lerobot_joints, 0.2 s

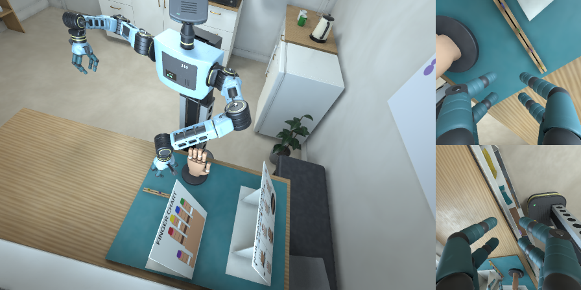R joints 109 120 -84 129 -78 102 19, 283 -442 290, 17 13 -98, -98 15 -15, 31, tips 19 -24 131, 19 24 131, -19 23 131, -19 -24 131. L joints 105 38 -121 93 -73 68 24, 495 172 139, -5 -6 -100, 91 -40 -2, 32, tips 18 24 131, 19 -24 131, -19 -24 131, -19 24 131. Torso joints 758. Base. Camera 911 508 1051, -59 -17 -79, -45 88 15
{"right_j1.pos": 108.6, "right_j2.pos": 119.8, "right_j3.pos": -83.9, "right_j4.pos": 128.6, "right_j5.pos": -77.6, "right_j6.pos": 101.8, "right_j7.pos": 19.4, "right_grip.pos": 28, "right_thumb_x.pos": 18.6, "right_thumb_y.pos": -23.8, "right_thumb_z.pos": 130.7, "right_index_x.pos": 18.6, "right_index_y.pos": 23.6, "right_index_z.pos": 130.9, "right_middle_x.pos": -18.6, "right_middle_y.pos": 23.5, "right_middle_z.pos": 130.8, "right_ring_x.pos": -18.6, "right_ring_y.pos": -23.5, "right_ring_z.pos": 131.0, "left_j1.pos": 105.5, "left_j2.pos": 37.9, "left_j3.pos": -120.9, "left_j4.pos": 92.7, "left_j5.pos": -73.1, "left_j6.pos": 67.7, "left_j7.pos": 23.7, "left_grip.pos": 29, "left_thumb_x.pos": 18.4, "left_thumb_y.pos": 24.1, "left_thumb_z.pos": 130.8, "left_index_x.pos": 18.6, "left_index_y.pos": -24.3, "left_index_z.pos": 130.9, "left_middle_x.pos": -18.6, "left_middle_y.pos": -24.0, "left_middle_z.pos": 130.9, "left_ring_x.pos": -18.6, "left_ring_y.pos": 23.9, "left_ring_z.pos": 130.8, "t1.pos": 758.4, "forward.pos": 0.0, "left.pos": 0.0, "turn_left.pos": 0.0}

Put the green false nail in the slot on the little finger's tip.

{"right_j1.pos": 108.6, "right_j2.pos": 119.8, "right_j3.pos": -83.9, "right_j4.pos": 128.5, "right_j5.pos": -77.6, "right_j6.pos": 101.8, "right_j7.pos": 19.4, "right_grip.pos": 28, "right_thumb_x.pos": 18.6, "right_thumb_y.pos": -24.5, "right_thumb_z.pos": 130.7, "right_index_x.pos": 18.6, "right_index_y.pos": 23.8, "right_index_z.pos": 130.9, "right_middle_x.pos": -18.6, "right_middle_y.pos": 23.8, "right_middle_z.pos": 130.9, "right_ring_x.pos": -18.6, "right_ring_y.pos": -23.6, "right_ring_z.pos": 130.9, "left_j1.pos": 101.8, "left_j2.pos": 35.2, "left_j3.pos": -123.7, "left_j4.pos": 84.0, "left_j5.pos": -75.0, "left_j6.pos": 64.0, "left_j7.pos": 42.2, "left_grip.pos": 29, "left_thumb_x.pos": 18.4, "left_thumb_y.pos": 24.1, "left_thumb_z.pos": 130.8, "left_index_x.pos": 18.6, "left_index_y.pos": -24.4, "left_index_z.pos": 131.3, "left_middle_x.pos": -18.6, "left_middle_y.pos": -23.5, "left_middle_z.pos": 130.9, "left_ring_x.pos": -18.6, "left_ring_y.pos": 24.0, "left_ring_z.pos": 130.9, "t1.pos": 758.4, "forward.pos": 0.0, "left.pos": 0.0, "turn_left.pos": 0.0}
